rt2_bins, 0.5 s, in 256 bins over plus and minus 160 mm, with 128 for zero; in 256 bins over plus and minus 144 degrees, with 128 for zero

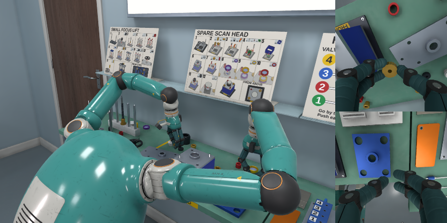R 367 -402 157, 1 0 -100, -1 -100 0, 7, tips 0 -13 146, 12 12 147, -12 12 147. L 414 -29 129, 14 -6 -99, 38 93 0, 16, tips 0 17 145, 12 -15 146, -12 -17 147. Base. Camera -391 -651 651, 72 60 -34, 64 -77 0

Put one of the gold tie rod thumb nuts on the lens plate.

0 128 128 128 128 128 128 240 128 128 128 128 128 128 128 128 128 84 83 155 130 134 110 253 128 128 128 128 128 128 128 128 128 128 128 128
